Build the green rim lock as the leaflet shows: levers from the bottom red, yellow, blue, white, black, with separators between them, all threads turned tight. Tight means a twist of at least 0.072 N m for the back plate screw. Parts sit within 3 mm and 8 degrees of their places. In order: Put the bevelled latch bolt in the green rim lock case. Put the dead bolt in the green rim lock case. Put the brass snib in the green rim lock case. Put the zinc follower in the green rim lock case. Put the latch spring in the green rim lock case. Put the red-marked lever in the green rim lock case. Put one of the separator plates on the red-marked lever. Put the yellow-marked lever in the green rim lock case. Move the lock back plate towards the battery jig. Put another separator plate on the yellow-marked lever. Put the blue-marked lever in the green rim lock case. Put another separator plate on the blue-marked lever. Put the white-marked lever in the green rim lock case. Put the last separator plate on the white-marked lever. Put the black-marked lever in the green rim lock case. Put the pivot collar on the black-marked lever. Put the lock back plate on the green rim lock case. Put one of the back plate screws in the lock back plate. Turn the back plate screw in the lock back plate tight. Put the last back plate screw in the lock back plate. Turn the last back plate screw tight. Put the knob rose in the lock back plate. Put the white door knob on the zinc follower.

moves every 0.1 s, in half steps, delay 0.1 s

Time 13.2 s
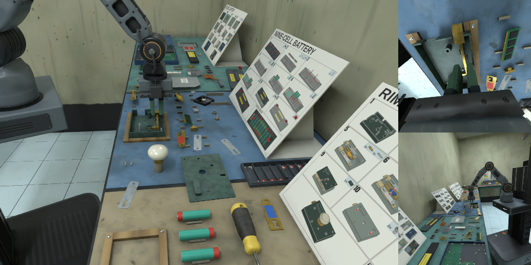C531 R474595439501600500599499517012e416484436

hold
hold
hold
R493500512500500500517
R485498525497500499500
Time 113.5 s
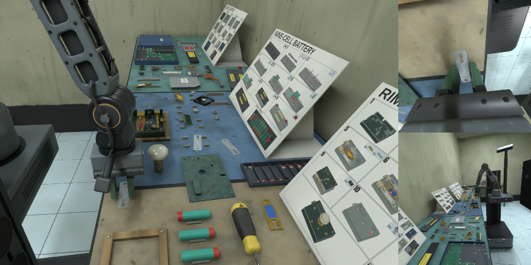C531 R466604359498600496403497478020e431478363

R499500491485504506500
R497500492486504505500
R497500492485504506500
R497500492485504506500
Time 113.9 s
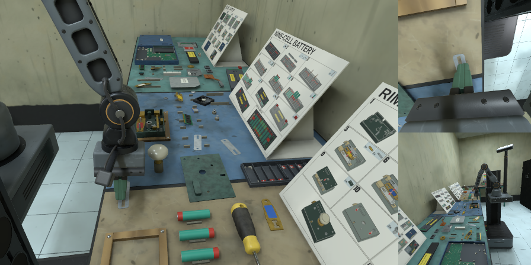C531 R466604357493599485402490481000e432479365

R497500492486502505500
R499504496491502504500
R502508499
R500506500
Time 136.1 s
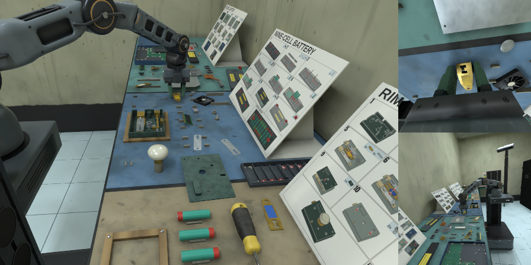C531 R484605496500600500598500522036e437525432

hold
hold
hold
R500486500
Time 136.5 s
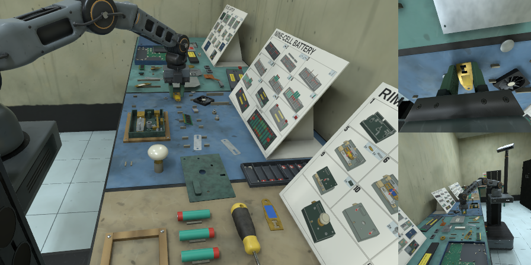C531 R484605496500600500598500522029e437525432

R498470497
R494458485
R489454466500502500500
R479464434
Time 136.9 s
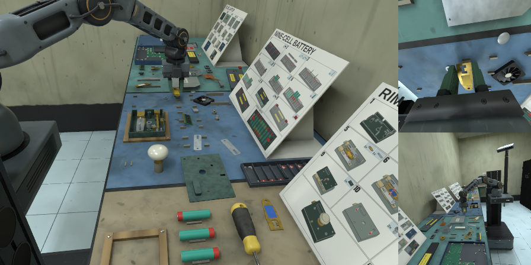C531 R483598494500600500598500522029e436520431

R468480406500502500500
R461490393498502501500
R460496392498504501500
R462500391
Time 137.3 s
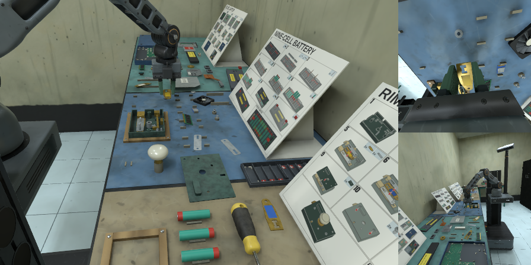C531 R476594473500600501598500520029e431499420

R462498391498502501500
R461500389498502501500
R463502392498502501500
R468504406498502501500
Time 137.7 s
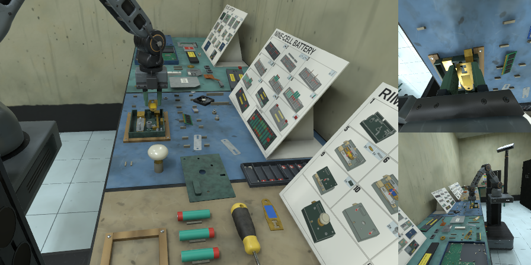C531 R467594448500600501598500518029e426486408

R473508424497502499500
R483512451
R492514474
R498510489
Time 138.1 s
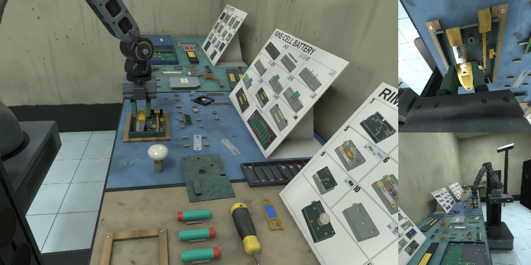C531 R462596434500600500599500517029e423480400

hold
R500500500
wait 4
R496500512500502500500
R491500523
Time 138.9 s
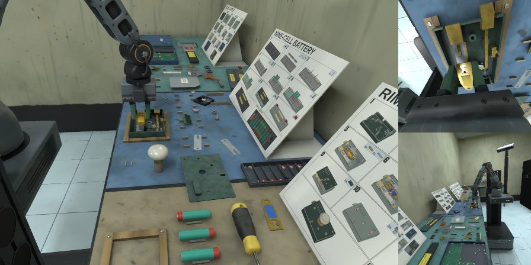C531 R462597433500600500599500517029e423480400

R489502527
R491502526
R494502516
R498502504501502502500
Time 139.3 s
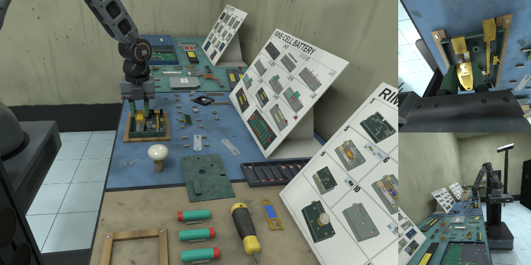C531 R460597439500600500599500516029e423481402

R502504499
R502506499
R500508500
R500510500
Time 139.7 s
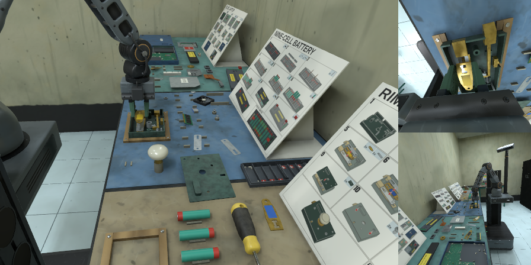C531 R460598439499600500599501515029e423482403

R500514500
R500518500
R500512500
hold
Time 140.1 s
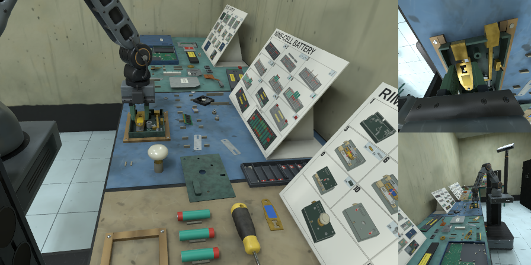C531 R460601439499600500599501515029e425483405

hold
R500508500
R500516500
R500512500
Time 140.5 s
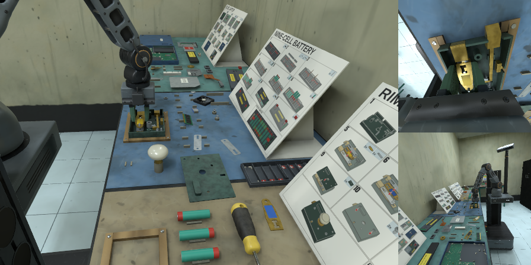C531 R460603439499600500599501515029e425484405

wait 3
R500500500500500500510
R500500500500500500504
hold
hold
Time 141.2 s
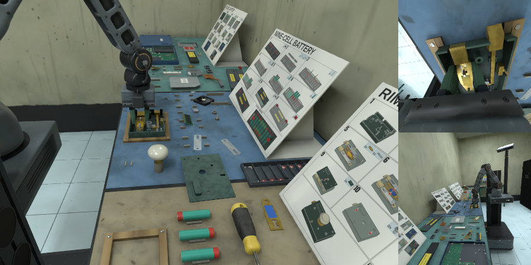C531 R460604439499600500599501515029e426485406

hold
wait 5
R500498500
R500490500
R500478500
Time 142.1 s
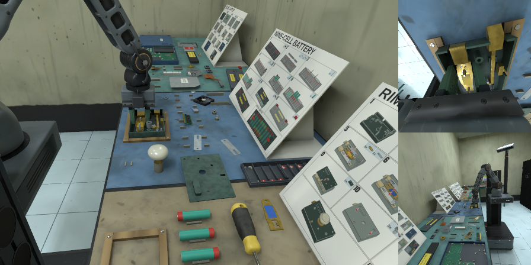C531 R460604439499600500599501515033e426485406

R500466500
R500458500
R500466500
R500478500
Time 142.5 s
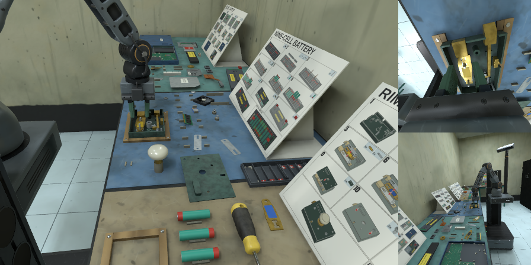C531 R460597439499600500599500515033e423481403

R500490500
hold
hold
R500486500500500500494
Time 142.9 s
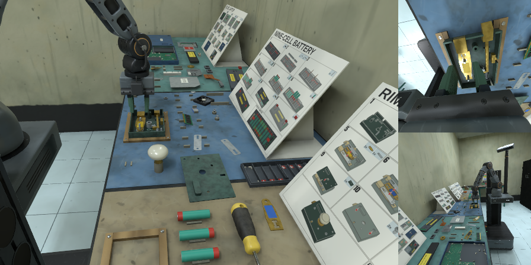C531 R460594439499600500599501515033e421480401

R502466496
R510446483
R521436467
R539446440
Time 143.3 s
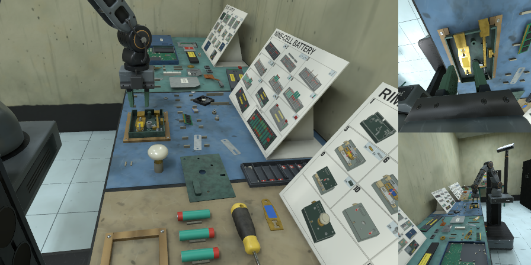C531 R461587438500600500599500515033e418477397

R552468416
R560486403
R561498401
R562502402499498498500
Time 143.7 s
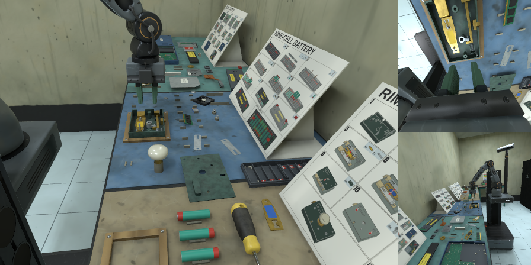C531 R472579420499600501599501515027e417474388

R564502398
R562502400
R564502398
R564502398
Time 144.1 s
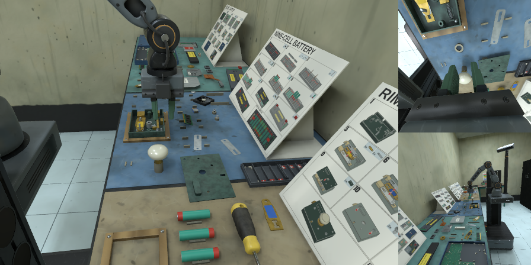C531 R485579399499600501599500516027e423475381

R562504400
R562514402
R558528407
R542550433
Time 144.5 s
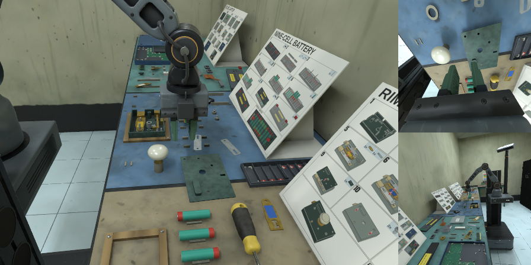C531 R499580377499600501599500516027e432479374

R525564461
R512554482
R504536492
R502516499
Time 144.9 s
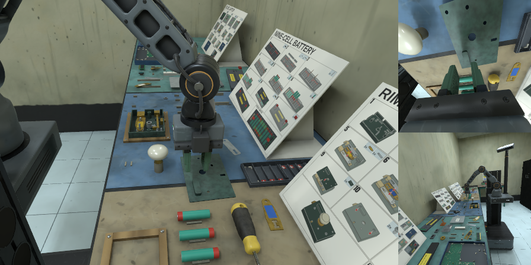C531 R506591366499600500599501516027e442486369

hold
hold
hold
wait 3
R501512497506496501500
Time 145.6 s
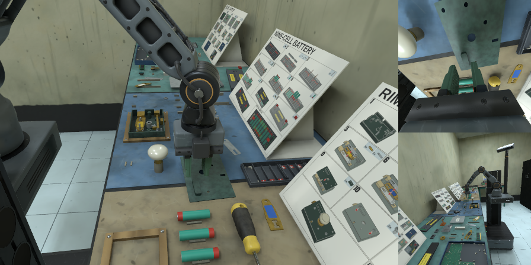C531 R506593366500600500599500516027e443487369

R502524496510494500500
R502530496510494500500
R501530497510494500500
R501528497
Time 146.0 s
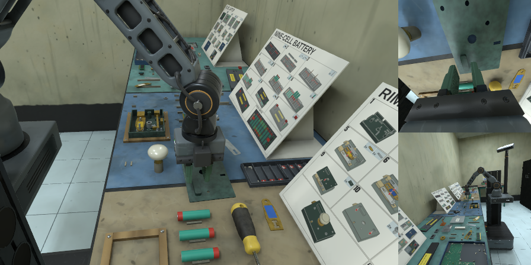C531 R506598366499600506598500519027e445490368

R501524497
R500520500
R500518500
R500510500
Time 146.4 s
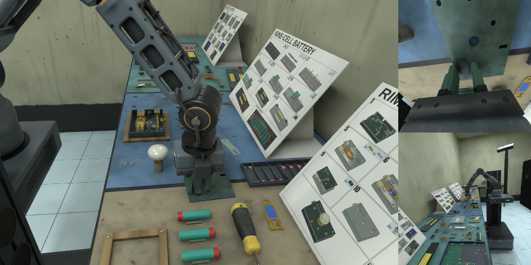C531 R506603365499600508598499521027e448493366

hold
hold
hold
R500500500500500500473
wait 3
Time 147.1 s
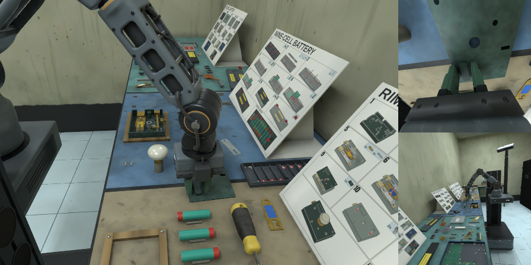C531 R506605365499600508598499521027e449494366

hold
hold
hold
hold
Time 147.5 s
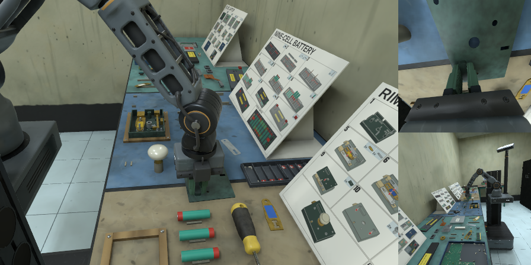C531 R506605365499600508598499521013e449494366

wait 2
R500486500
R500470500
R500456500501502502500
R500444500501508502500
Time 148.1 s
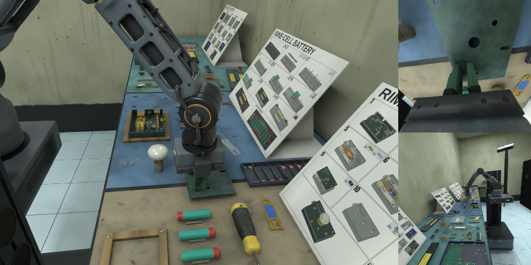C531 R506601365499600508598500521013e448492367

R502422499500520500500
R500402500498534501500
R496390501498546504500
R487390499498554504500
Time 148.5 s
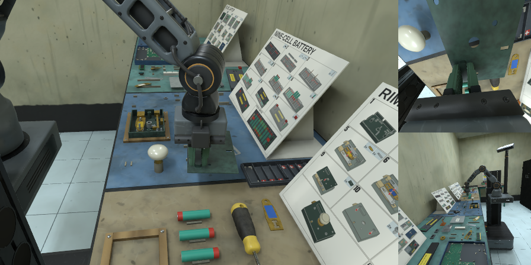C531 R506582365499600507600501501013e439484367

R459404496498558504500
R429428492496560505500
R411460493496560505500
R401486493498560504500
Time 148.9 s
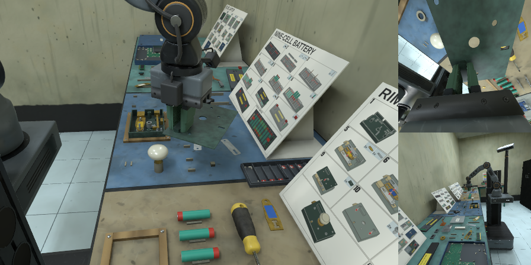C531 R495563364499600505590503456013e424475369

R398502492497560502500
R400516491497560502500
R413546494497560502500
R435578496497560502500
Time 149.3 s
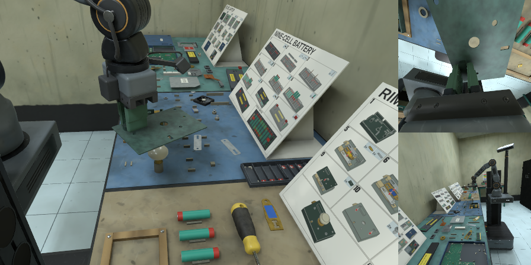C531 R473566362500600503560502420013e405469370

R464602498497556502500
R486612497497550499500
R497606499497536499500
R498592501497524499500
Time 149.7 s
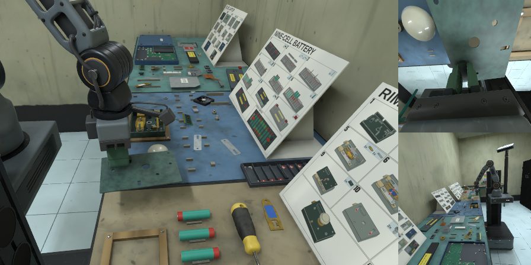C531 R466589361499600501524501403013e413471369

R498566501499512498500
R500542500
R500518500
hold
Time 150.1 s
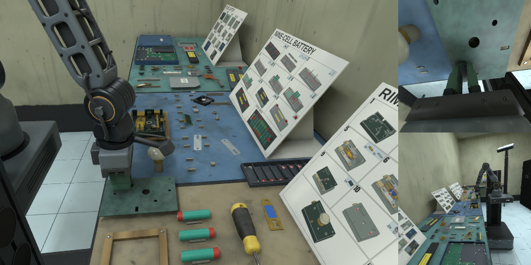C531 R466602361499600500516500401013e427477367

R500498500500500500500
hold
hold
hold
R500506500
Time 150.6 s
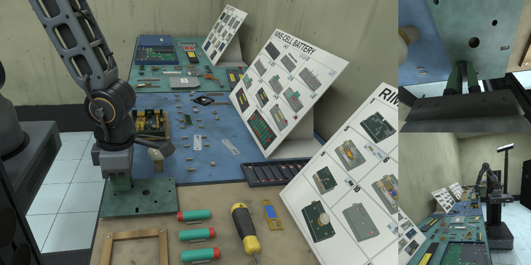C531 R466602361499600500516500401013e428477367

R500514500
R500518500499500498500
R500514500
R498508501
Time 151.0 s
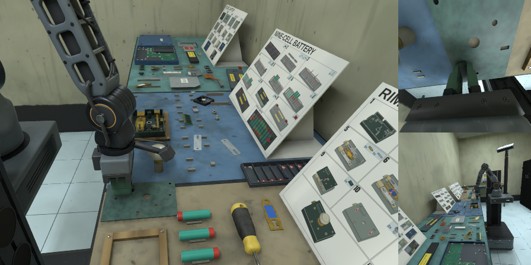C531 R466605361500600500516500401013e430479366

hold
hold
R498502501501500502510
hold
hold
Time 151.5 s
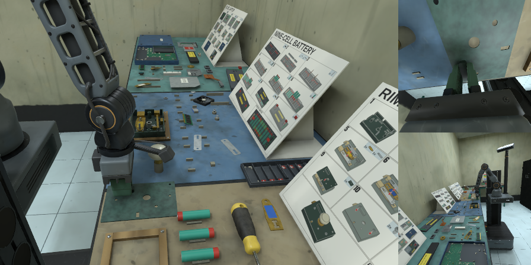C531 R466606361500600500516500401013e431479366

hold
hold
hold
R502498499
R502490499
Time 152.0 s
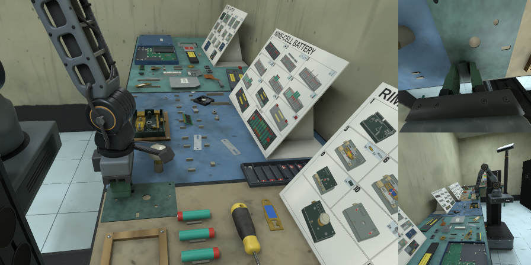C531 R466606362500600500516500401023e431479366

R500478500
R498466501
R500460500
R500466500
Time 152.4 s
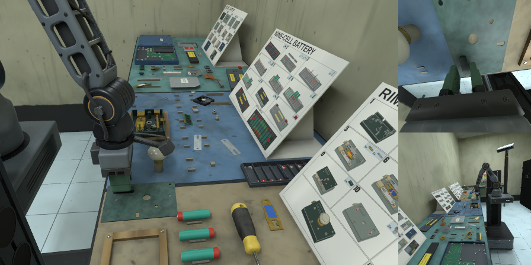C531 R466600362500600500516500401023e427477367

R500478500
R500488500
hold
hold
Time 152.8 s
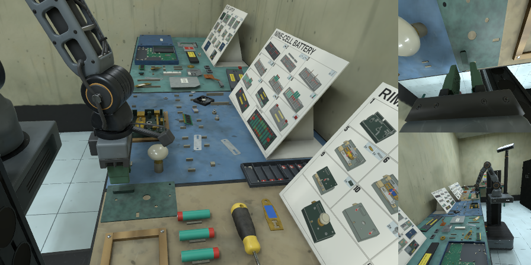C531 R466596361500600500516500401023e422474368

hold
R502486499500496500508
R504466502500490500500
R509442513500480500500
R519428528500470500500
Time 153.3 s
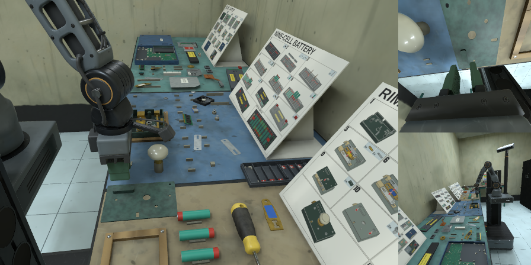C531 R466592362500600500519500402023e419473368

R538438556500458500500
R558462582500448500500
R566484593500442500500
R567496595501440502500
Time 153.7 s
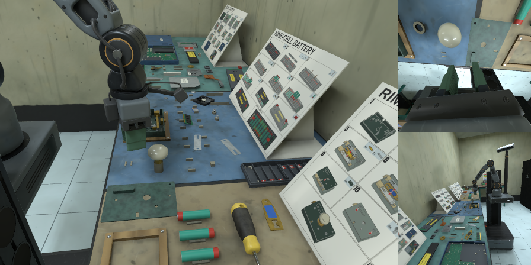C531 R474579373500600500548500412031e413471372

R563500593501438502500
R562502591502440499500
R564502594502438499500
R565504591502440499500
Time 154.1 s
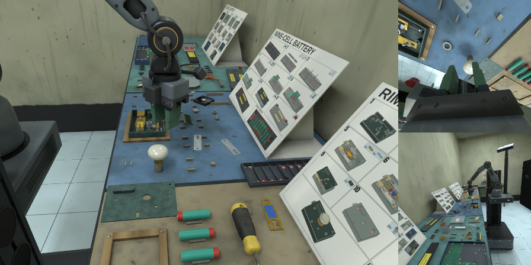C531 R488578394500600500582500443031e424476379

R566516593502442499500
R562530591502446499500
R547552569502456499500
R528568541500468500500
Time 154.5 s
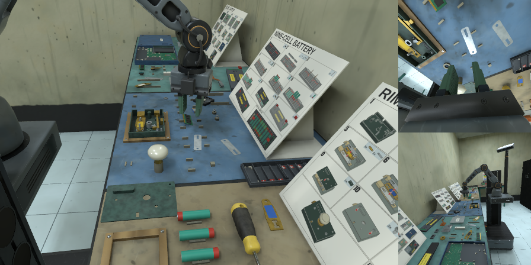C531 R502581414500600500599500484031e437485389

R512558518502480499500
R503540508502488499500
R498518501
R500506500
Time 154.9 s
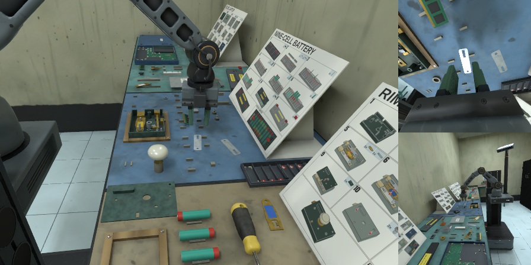C531 R506593420500600500600500502031e444492394

hold
hold
hold
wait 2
R497508499505500504468
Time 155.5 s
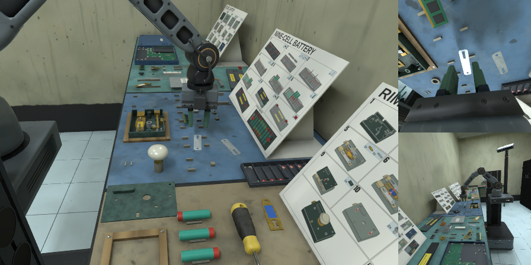C531 R506594420500600500600500502031e444493394

R496516501511500509500
R496520501514500510500
R496518501513500508500
R497518499513500508500
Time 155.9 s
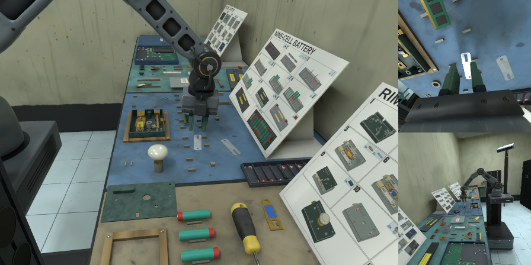C531 R505597420494599508600506502020e446494393

R497520499514500510500
R497518502514500510500
R496518501513500508500
R497516499508500504500
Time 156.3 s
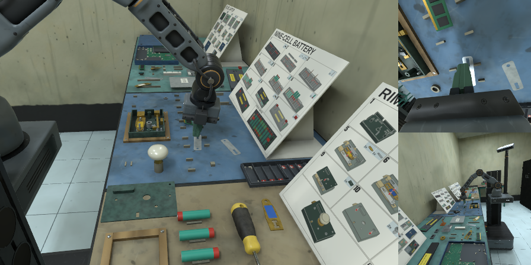C531 R504601420487597518599513503000e450497391

R500514500
R500514500
R500512500
R500508500
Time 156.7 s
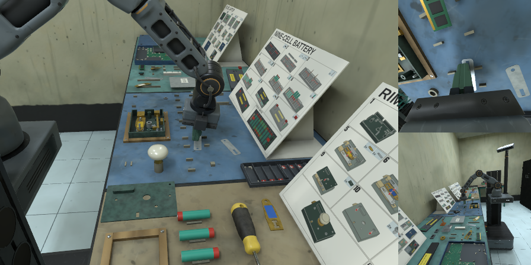C531 R504605420486597521599514504000e452500391

hold
hold
R502504484
R502506467
R503506452
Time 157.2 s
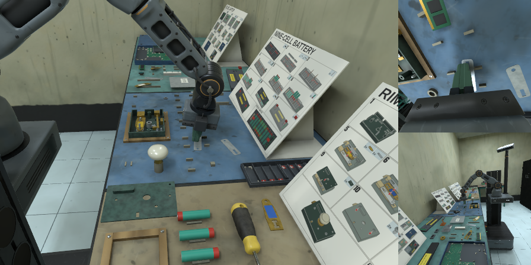C531 R504605419486597521599514504000e452500390

R506506441
R507506435
R508506437
R507506439
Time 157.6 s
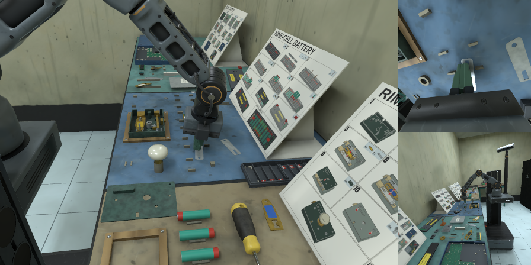C531 R506605407486597521599514504000e453499384

R508506437
R508506437
R509506438
R509506438
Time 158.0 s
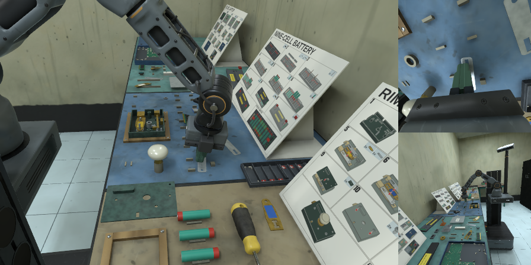C531 R508605394486597521599514504000e454499378

R512506439
R510506440
R509506443
R509506453
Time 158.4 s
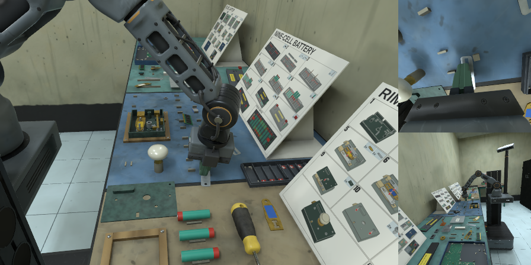C531 R510605381486597521599514504000e455500371

R506506467
R503506483
hold
hold
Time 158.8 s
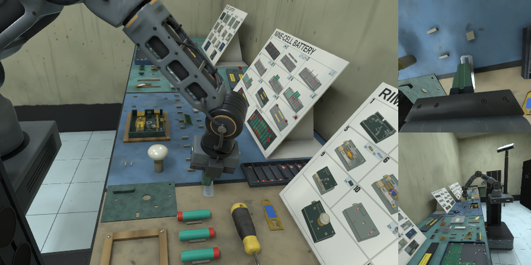C531 R512605373486597521599514504000e455501367

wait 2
R502494499
R500486500500498500532
R502486503502496496500
R502496506504494492500
